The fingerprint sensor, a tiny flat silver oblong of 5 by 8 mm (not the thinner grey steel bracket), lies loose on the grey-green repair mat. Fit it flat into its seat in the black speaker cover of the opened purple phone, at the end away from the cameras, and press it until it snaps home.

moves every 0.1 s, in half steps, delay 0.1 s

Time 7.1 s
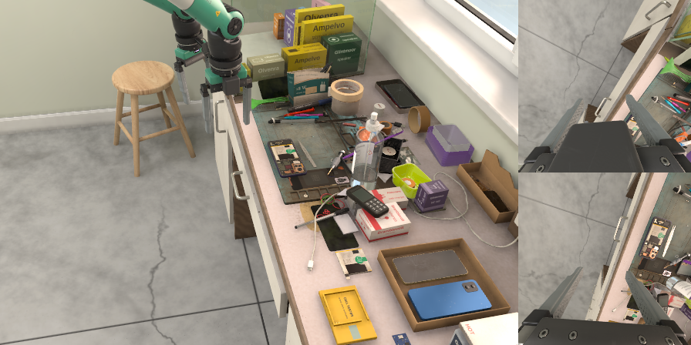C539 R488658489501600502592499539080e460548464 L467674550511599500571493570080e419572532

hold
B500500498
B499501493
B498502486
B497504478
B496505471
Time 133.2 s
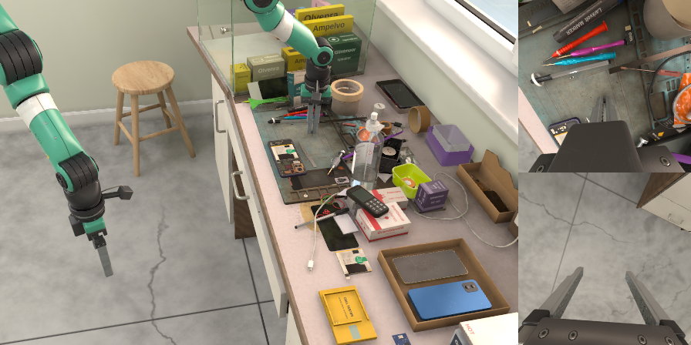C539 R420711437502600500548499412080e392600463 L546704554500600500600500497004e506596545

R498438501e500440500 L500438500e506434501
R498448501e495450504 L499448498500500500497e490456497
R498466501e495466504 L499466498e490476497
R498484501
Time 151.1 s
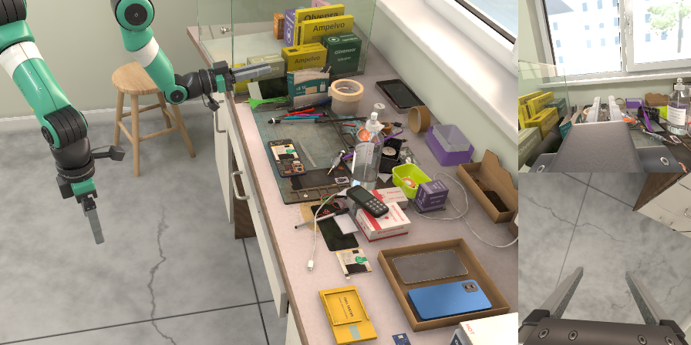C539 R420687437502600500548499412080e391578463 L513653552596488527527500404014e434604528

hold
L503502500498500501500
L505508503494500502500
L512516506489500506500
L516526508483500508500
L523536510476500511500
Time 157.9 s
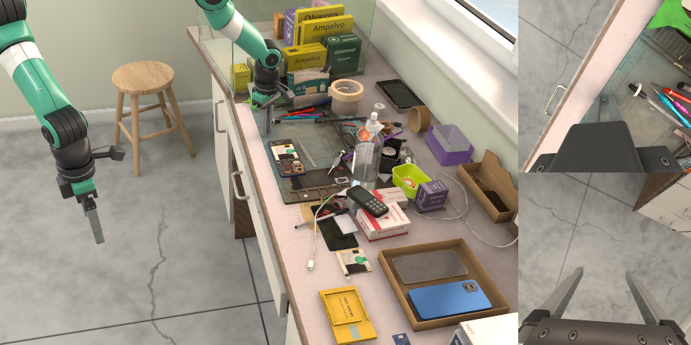C539 R420687437502600500548499412080e391578464 L512707553500600500565500576014e477597542

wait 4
L498500501500504500496
L498500501499508498500
L496500501499510498500
L496500501499510498500
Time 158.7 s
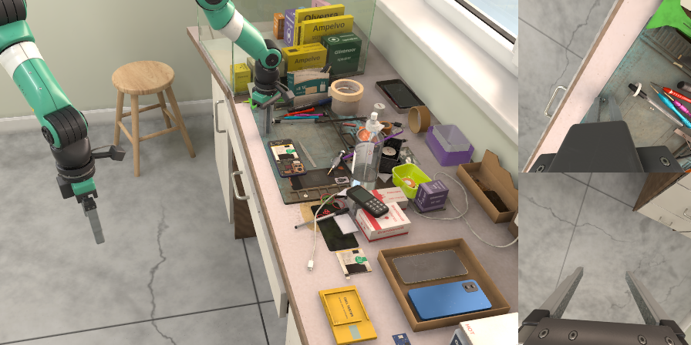C539 R420687437502600500548499412080e391578464 L512707553500600500567500575010e476598542

hold
hold
hold
L499500498
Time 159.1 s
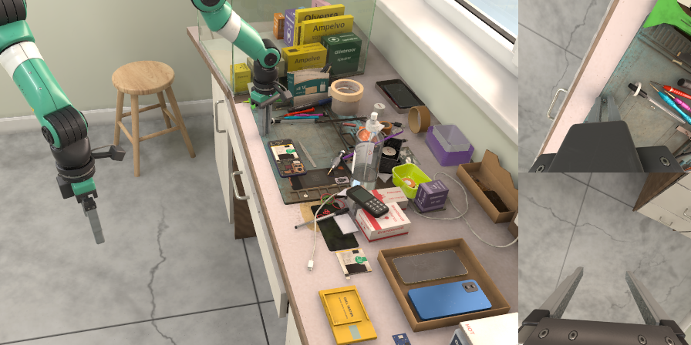C539 R420687437502600500548499412080e391578464 L512707553501600500569500572010e475598542

hold
hold
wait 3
R500502500e502500499 L500502500e504500502
Re502500499 Le504500502
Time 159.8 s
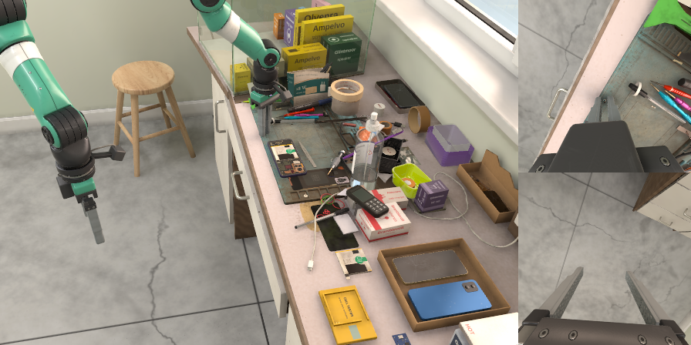C539 R420687437502600500548499412080e391578464 L511707553501600500569500572010e475598542

hold
hold
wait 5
L500500500500500500497
hold
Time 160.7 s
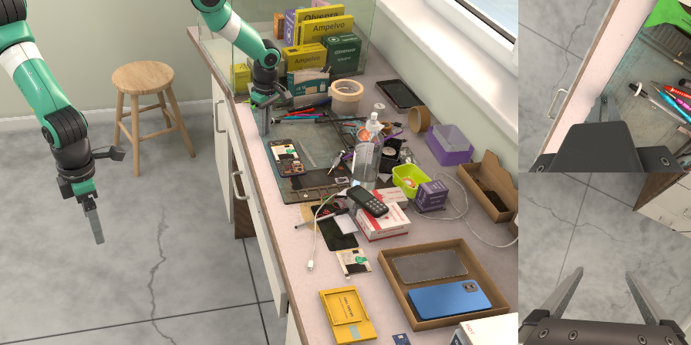C539 R420687437502600500548499412080e391578464 L511708553500600500569500572010e475598542

hold
hold
hold
hold
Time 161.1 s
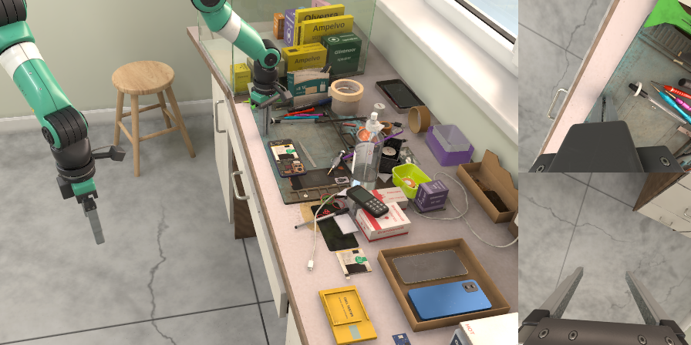C539 R420687437502600500548499412080e391578464 L511707553500600500569500572004e475598542

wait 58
L500498500
hold
L500498500
L500498500
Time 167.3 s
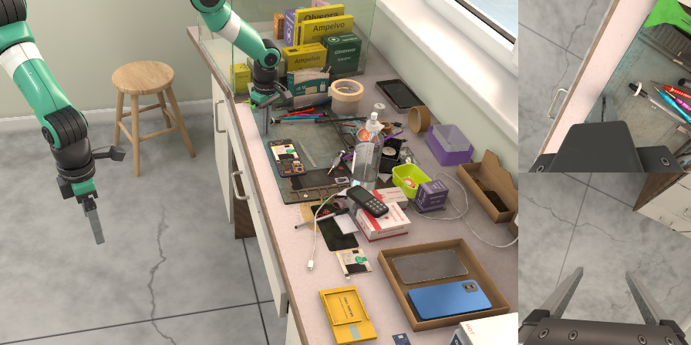C539 R420687437502600500548499412080e391578464 L511707553500600500569500572004e474599542

hold
hold
L500498500
hold
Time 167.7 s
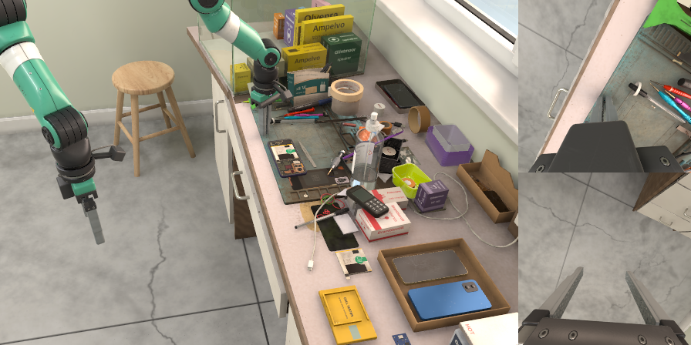C539 R420687437502600500548499412080e391578464 L511707553500600500569500572004e474599542

hold
hold
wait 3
L500500500500500500505
hold
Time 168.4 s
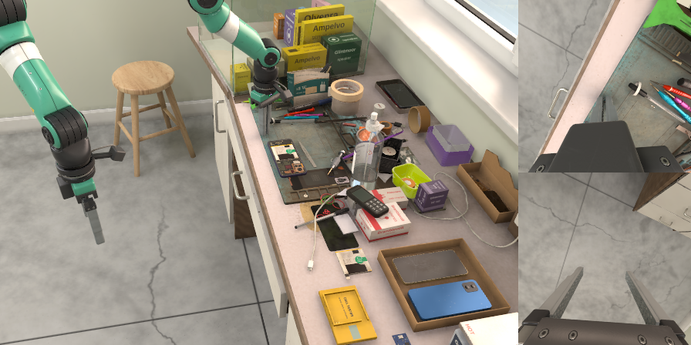C539 R420687437502600500548499412080e391578464 L511707553500600500569500572004e473599541

hold
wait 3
L500502500
L500504500
hold
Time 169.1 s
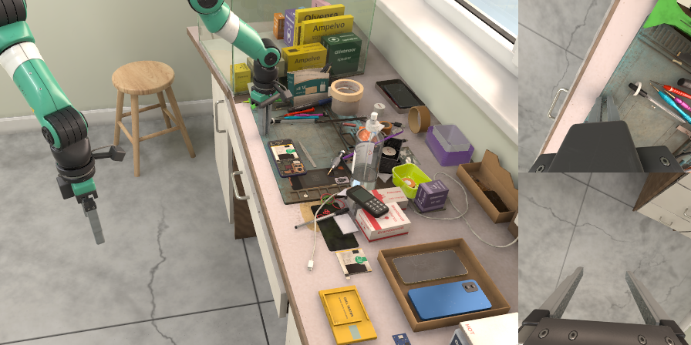C539 R420687437502600500548499412080e391578464 L511707553500600500569500572008e474599542

L500504500
L500504500
hold
L500502500
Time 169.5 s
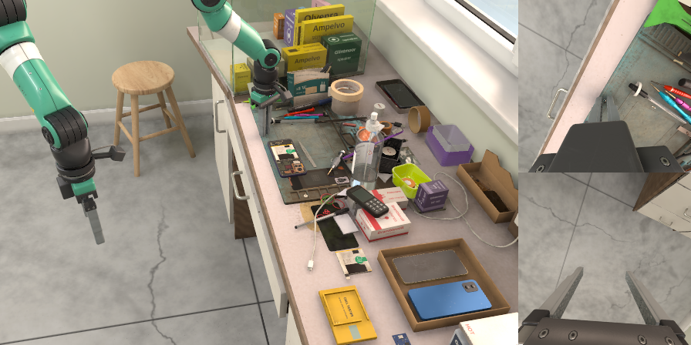C539 R420687437502600500548499412080e391578464 L511708553500600500569500572008e475598542

hold
hold
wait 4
L500504500
hold
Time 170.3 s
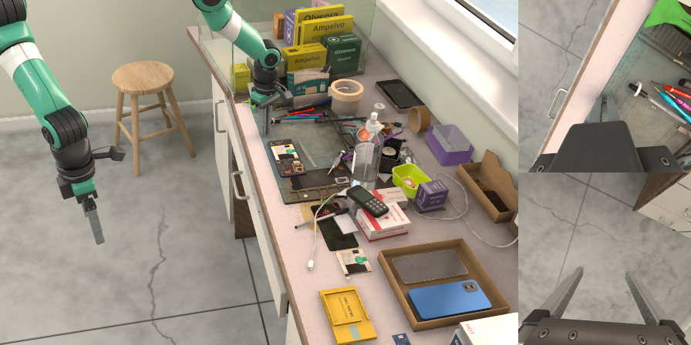C539 R420687437502600500548499412080e391578464 L511708553500600500569500572008e476598542

L500506500
hold
hold
hold
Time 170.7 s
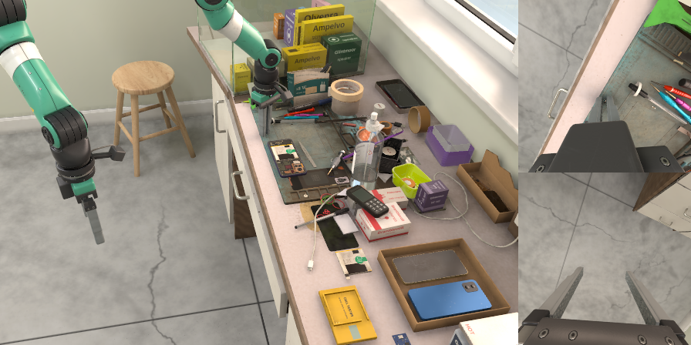C539 R420688437502600500548499412080e391578464 L511708553499600500569501572007e477597543

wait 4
L500504500
hold
hold
hold
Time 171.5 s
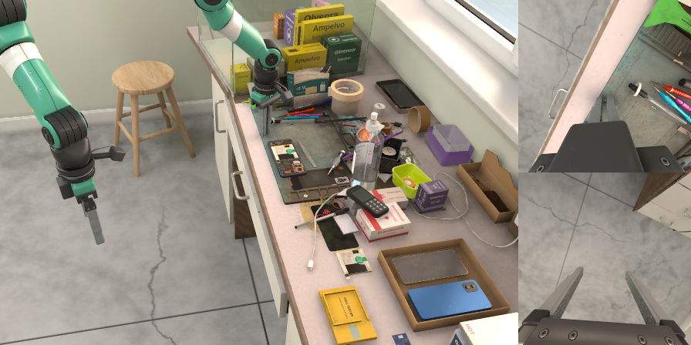C539 R420687437502600500548499412080e391578464 L512708553500600500569501572007e476598542

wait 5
L500504500500500500503
L500504500500500500503
L500504500500500497503
L501504502500500497500
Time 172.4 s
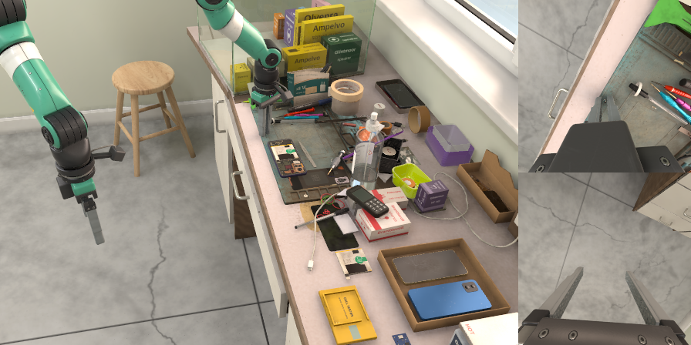C539 R420687437502600500548499412080e391578464 L511708553499600499569501572009e477597543

hold
hold
hold
L501504502502500499503
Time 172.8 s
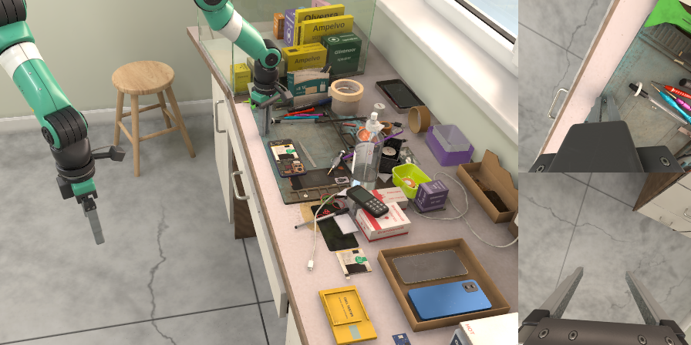C539 R420687437502600500548499412080e391578464 L511708553499600499569501572009e476598542

L501504502502500499503
L501504502500500497496
hold
hold
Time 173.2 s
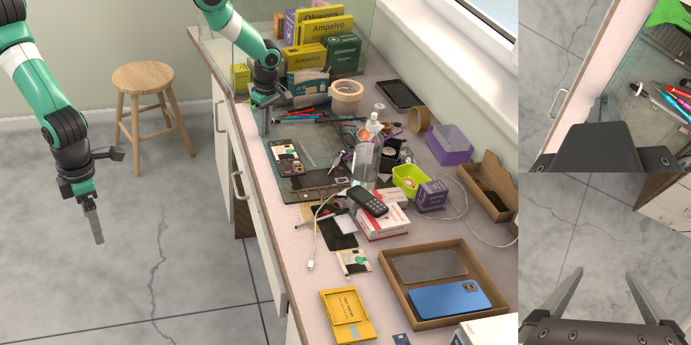C539 R420687437502600500548499412080e391578464 L511708553500600500569500572009e475598542

hold
L499504498500500500497
hold
L489506496500500500507
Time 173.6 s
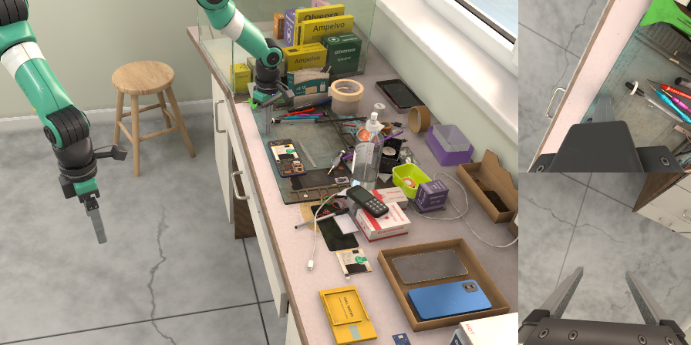C539 R420688438502600500548499412080e391578464 L512707554500600500569500572000e477597543

hold
hold
hold
hold
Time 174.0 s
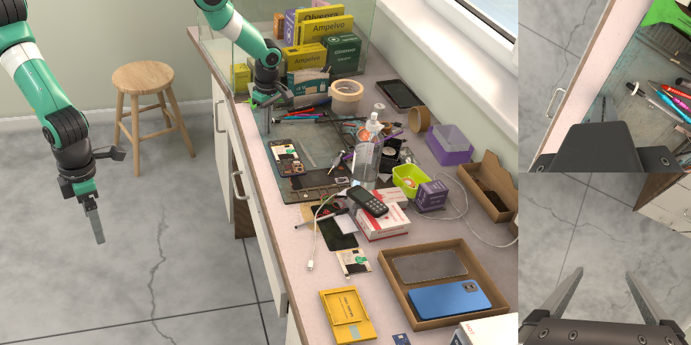C539 R420687437502600500548499412080e391578464 L512707554501600500569500572004e476598542

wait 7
L495504497
L496502498
L499502498
L500500500
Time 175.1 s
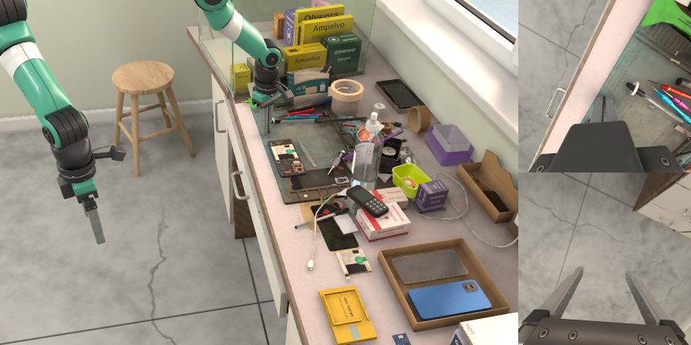C539 R420687437502600500548499412080e391578464 L512707554500600500569500572004e477597543

hold
L500498500
L500496500
L500494500
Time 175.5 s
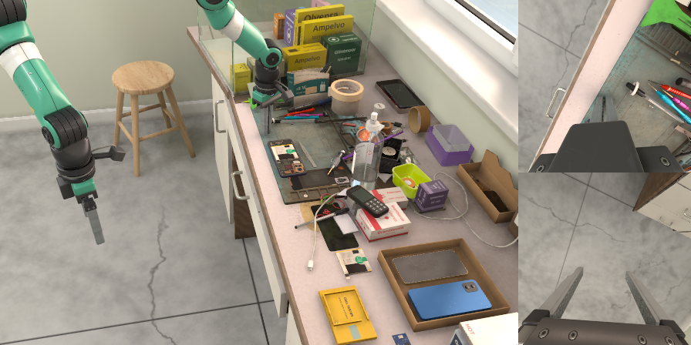C539 R420687437502600500548499412080e391578464 L513707554500600500569500572004e476598543

hold
hold
hold
hold
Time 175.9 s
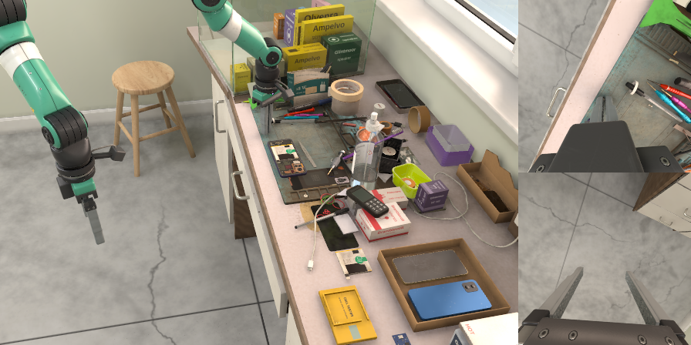C539 R420687437502600500548499412080e391578464 L513706554500600500569500572004e475598542

hold
hold
hold
L499500498500500500508
L498500497
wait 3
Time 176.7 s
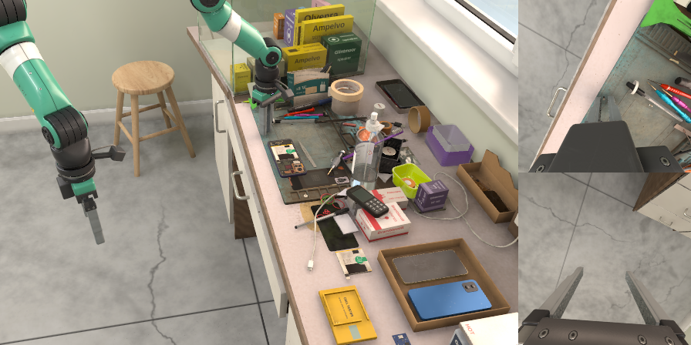C539 R420687437502600500548499412080e391578464 L512706553500600500569500572012e474599542

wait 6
L502502496500508500500
L503502495500516500500
L505504493500518500500
L505504493500518500500
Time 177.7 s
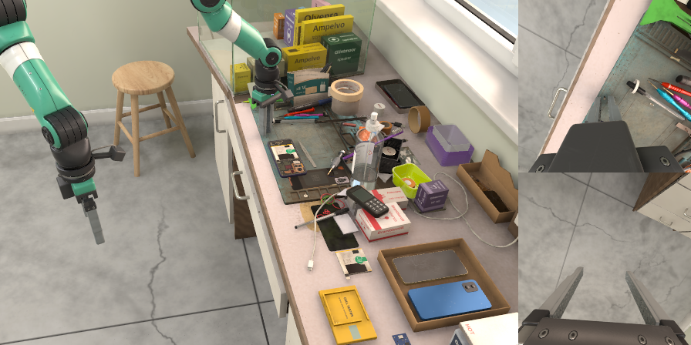C539 R420687437502600500548499412080e391578464 L513707553500600500573500569012e475598542

L505504496
L502504499
L500504500
hold
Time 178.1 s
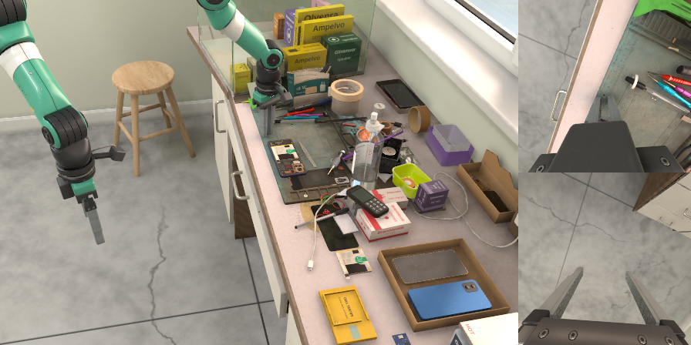C539 R420687437502600500548499412080e391578464 L513707552500600500577500564012e479596542

hold
hold
hold
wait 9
L500500500500500500495
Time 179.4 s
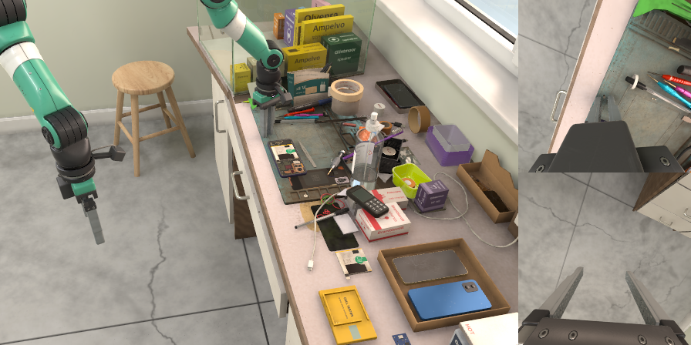C539 R420687437502600500548499412080e391578464 L513708552500600500577500564012e479596543

hold
hold
hold
hold
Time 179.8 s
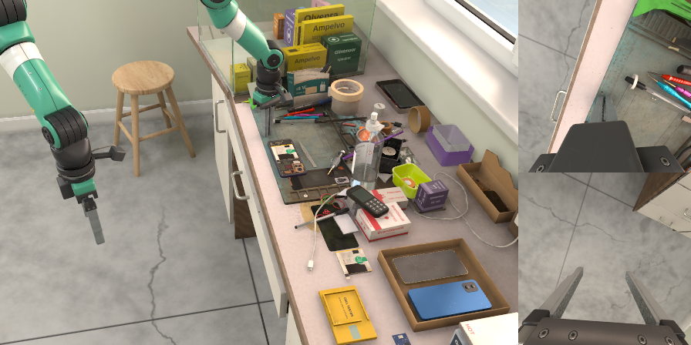C539 R420687437502600500548499412080e391578464 L513708552500600500577500564003e479596543

hold
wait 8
L500498500500500500509
L500496500
L497496500
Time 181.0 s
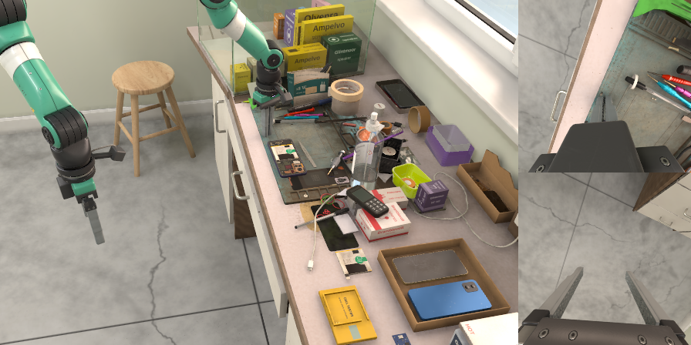C539 R420687437502600500548499412080e391578464 L513707552500600500577500564012e478597542

L494496502
L492498503
L491500505
hold
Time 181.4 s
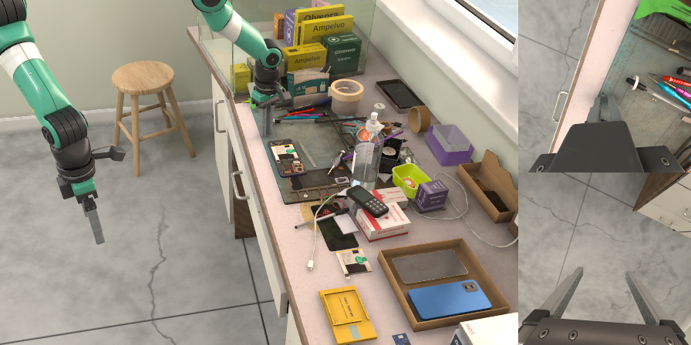C539 R420687437502600500548499412080e391578464 L512707553500600500577500564012e475598542

hold
hold
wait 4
L499500498500514500500
L497500500500526500500
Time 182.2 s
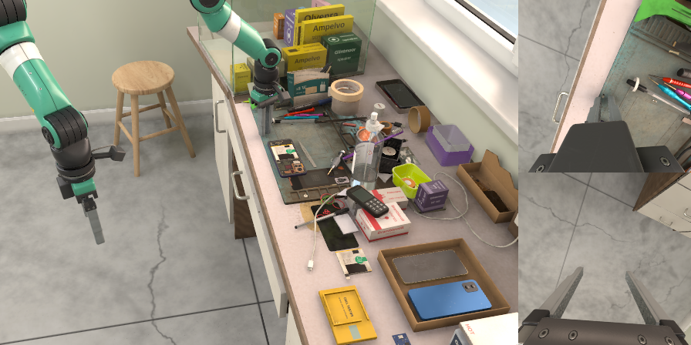C539 R420687437502600500548499412080e391578464 L512707553500600500578500563012e474599542

L496500498500536500500
L496500498500538500500
L496502498500538500500
L497502500500538500500
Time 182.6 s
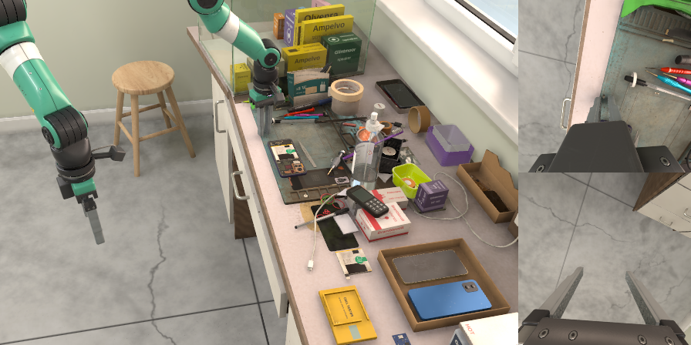C539 R420687437502600500548499412080e391578464 L511707553500600500589500546012e473599541

L496502498500538500500
L499502498500538500500
L499502498500528500500
L499502498
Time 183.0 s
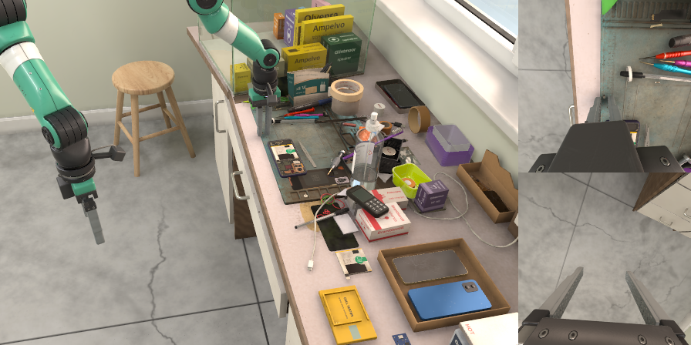C539 R420687437502600500548499412080e391578464 L511707552500600500596500526012e473599541

hold
hold
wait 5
L500500500500500500495
hold
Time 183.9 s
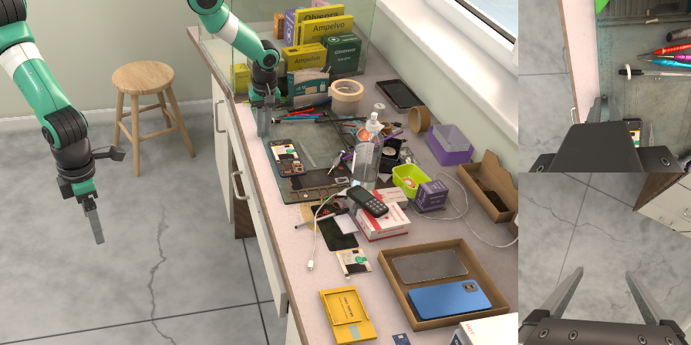C539 R420687437502600500548499412080e391578464 L510707552500600500597500524012e473599541

hold
hold
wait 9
L500498500
L500496500
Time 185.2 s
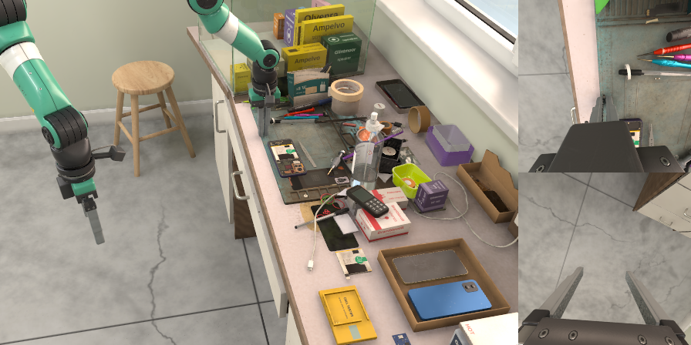C539 R420687437502600500548499412080e391578464 L511707552500600500597500524005e473599541

hold
L500496500
hold
hold
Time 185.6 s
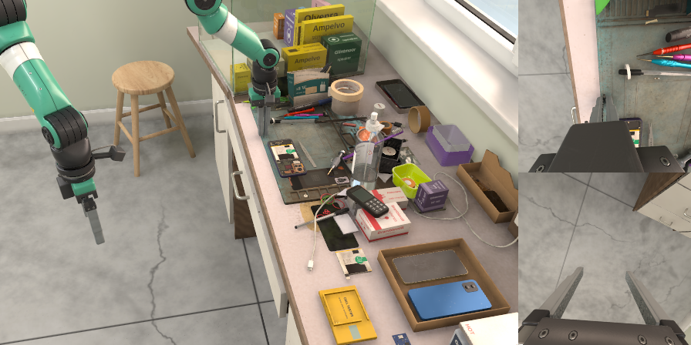C539 R420687437502600500548499412080e391578464 L511707552500600500597500524005e472600541

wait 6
L500500503500500500505
L498500504
L498502507
L496502508
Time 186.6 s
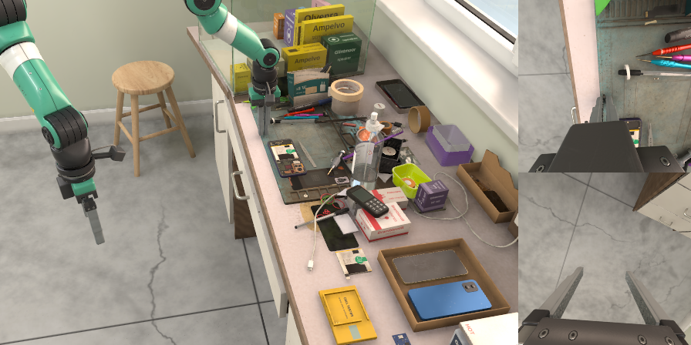C539 R420687437502600500548499412080e391578464 L510707553500600500597500524009e472600541

L498504507
hold
L500504503
hold
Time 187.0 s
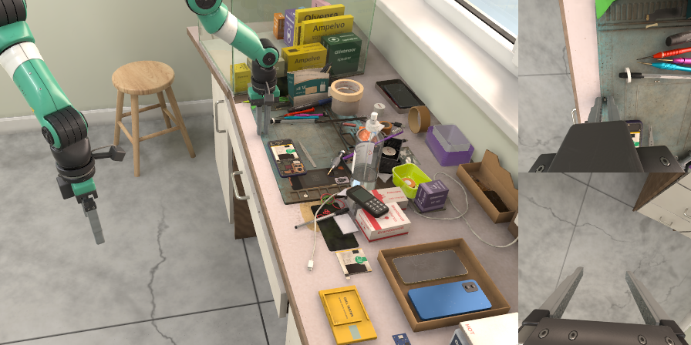C539 R420687437502600500548499412080e391578464 L510707554500600500597500524009e473599542

hold
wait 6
L497500500
L497500500500498500500
L496500498500494500500
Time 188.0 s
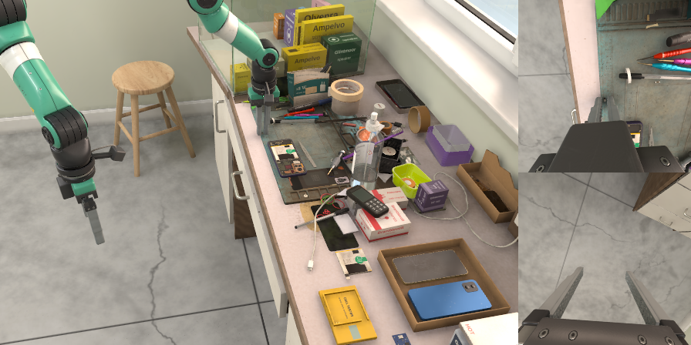C539 R420687437502600500548499412080e391578464 L510707554500600500597500524009e472599542

L496500498500488500500
L496500498500480500500
L497500500500474500500
L499500498500470500500
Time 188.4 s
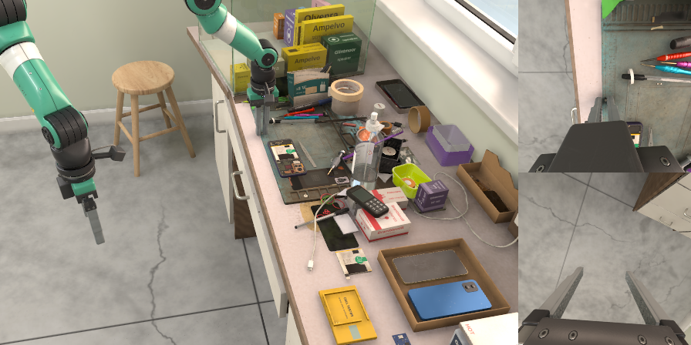C539 R420687437502600500548499412080e391578464 L509707553500600500595500531009e471600541

L499500498500466500500
L499500498500462500500
L499500498500460500500
L499500498500456500500
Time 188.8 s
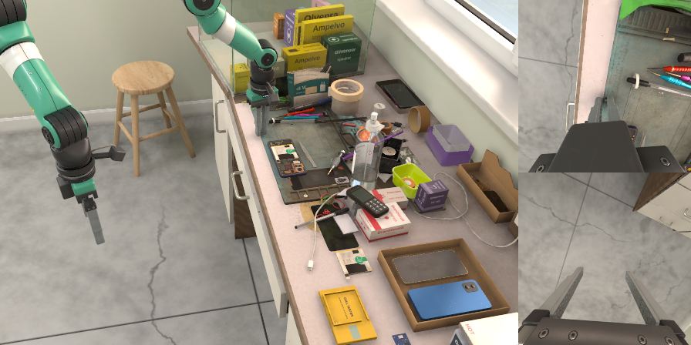C539 R420687437502600500548499412080e391578464 L509707553500600500587500549009e471600541

L499500498500454500500
L499500498500452500500
L499500498500452500500
L499500498500452500500
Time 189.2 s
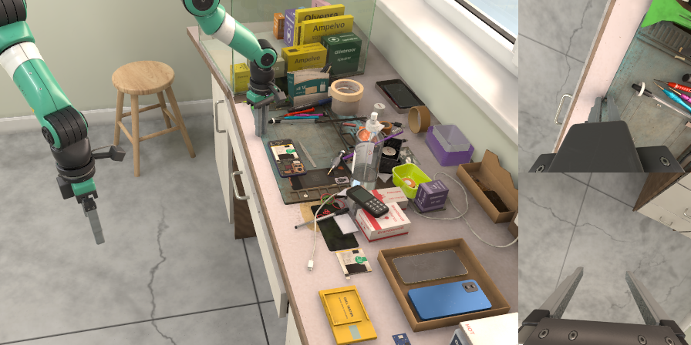C539 R420687437502600500548499412080e391578464 L509707553500600500571500570009e470600541

L500500497500454500500
L500500497500466500500
hold
L500500500
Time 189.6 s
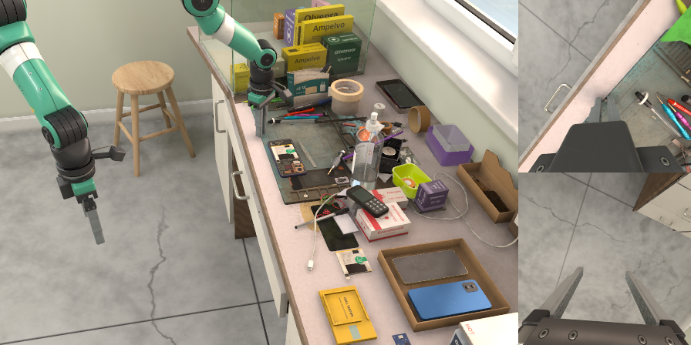C539 R420687437502600500548499412080e391578464 L509707553500600500553500585009e470600541

hold
hold
hold
L500500500500498500500
L500500500500486500500
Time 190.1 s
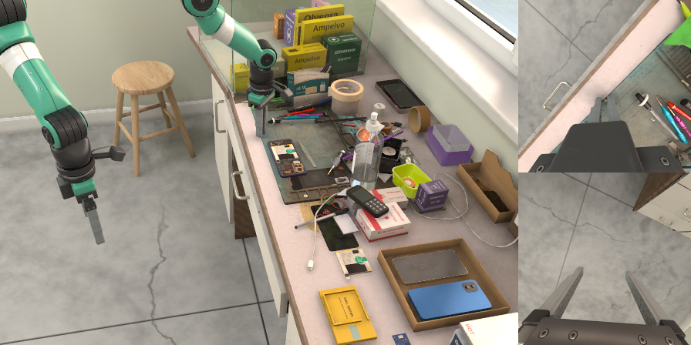C539 R420687437502600500548499412080e391578464 L509707553500600500551500586009e470600541

L500500500500472500500
L502500499500462500500
L502500499500456500500
L502500499500452500500
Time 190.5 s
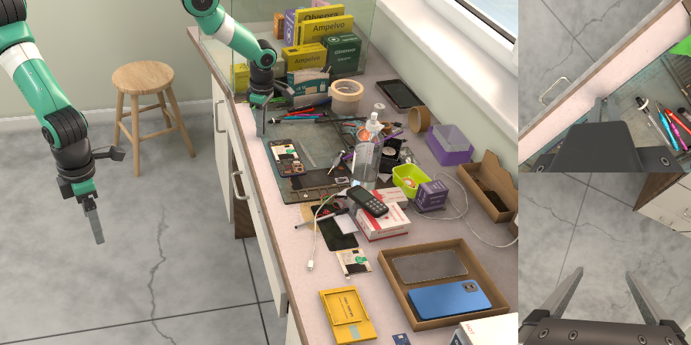C539 R420687437502600500548499412080e391578464 L509707553500600500535500594009e470600541

L502500499500452500500
L500500500500452500500
L502500499500452500500
L500500500500456500500
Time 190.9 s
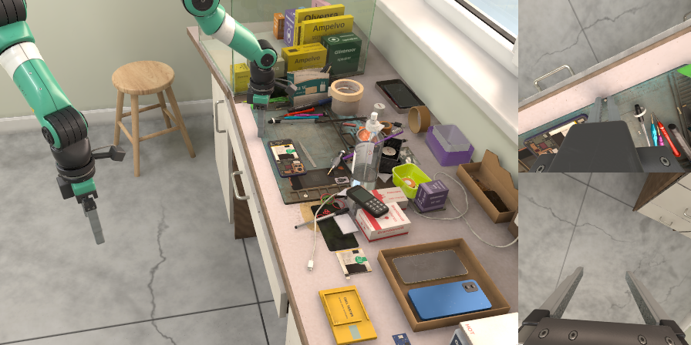C539 R420687437502600500548499412080e391578464 L509707553500600500508500600009e470600541

L499500498500462500500
L500500500500470500500
L500500500500476500500
L502500499
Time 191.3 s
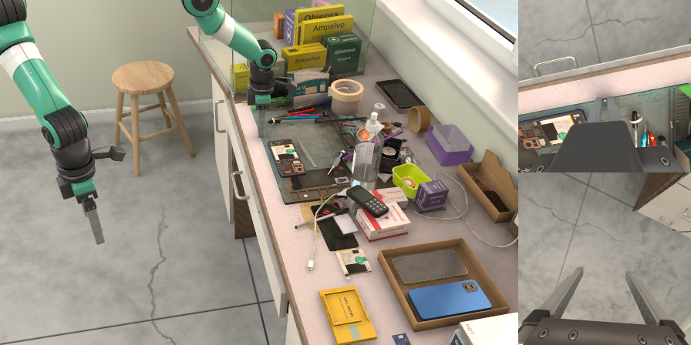C539 R420687437502600500548499412080e391578464 L509707552500600499489501599009e470600541

hold
hold
hold
hold
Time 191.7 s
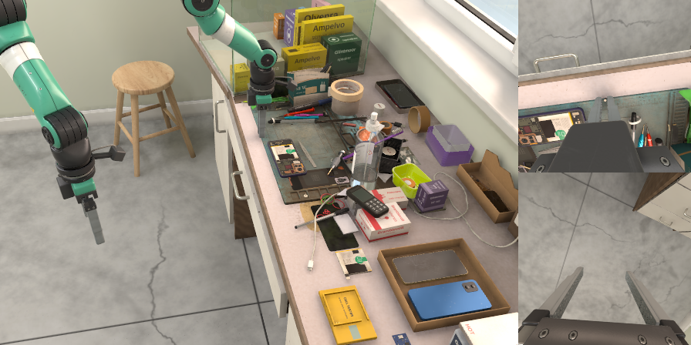C539 R420687437502600500548499412080e391578464 L509707552500600500486500599009e470600541

hold
L499500498
hold
L498500497
hold
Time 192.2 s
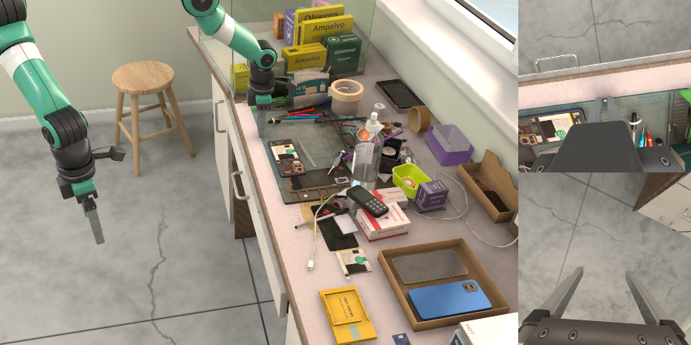C539 R420687437502600500548499412080e391578464 L509707552500600500486500599009e470600540

hold
L499500498
hold
hold
